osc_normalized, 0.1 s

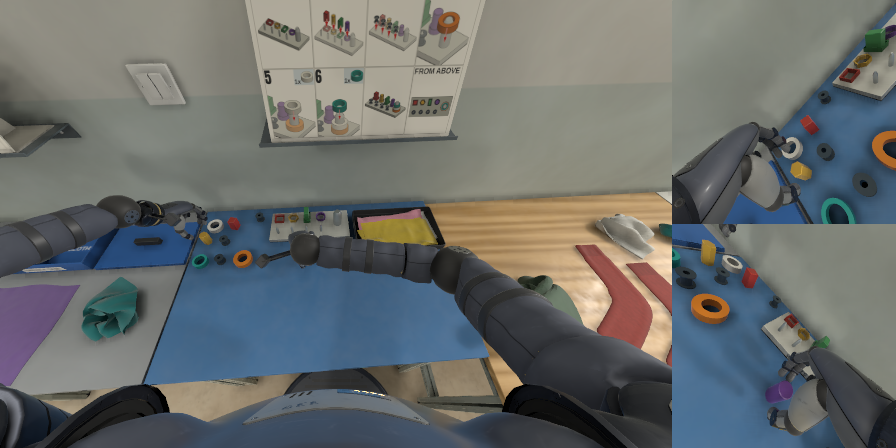R 482 114 33, -1 0 -100, 95 33 -1, 46, tips 15 16 124, 24 77 125, 6 77 125, -10 40 66, -21 39 60. L 550 443 90, 0 0 -100, -98 19 0, 46, tips 15 -16 124, 24 -77 125, 6 -77 125, -10 -40 66, -21 -39 59. Base. Head 0 52. Camera 125 0 657, 62 0 -79, 0 -100 0

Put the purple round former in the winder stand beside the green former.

[0.000, 0.000, 0.000, 0.000, 0.000, 0.000, 0.23, 0.000, 0.000, 0.000, 0.000, 0.000, 0.000, 0.000, 0.000, 0.000, 0.000, 0.000, 0.000, 0.000, 0.000, 0.000, 0.000, 0.000, 0.000, 0.000, 0.000, 0.000, 0.05, 0.000, 0.000, 0.000, 0.000, 0.000, 0.000, 0.000, 0.000, 0.000, 0.000, 0.000, 0.000, 0.000, 0.000, 0.000, 0.000, 0.000, 0.000, 0.000, 0.000]
